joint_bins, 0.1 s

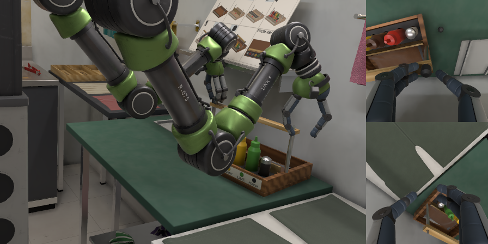R joints -9 31 110 -30 -108 -151, 603 -191 246, 0 0 -100, -79 61 0, 39, tips 0 -29 146, 12 28 147, -12 28 146. L joints -3 33 98 -44 -109 -112, 659 263 217, 21 0 -98, 11 99 3, 33, tips 0 26 145, 12 -25 146, -12 -25 146. Torso joints 608. Base. Camera -209 -854 532, 53 80 -28, 84 -53 10

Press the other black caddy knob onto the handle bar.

128 128 128 128 128 128 79 128 128 128 128 128 128 128 128 128 130 124 138 129 126 119 73 128 128 128 128 128 128 128 128 128 128 128 128 128
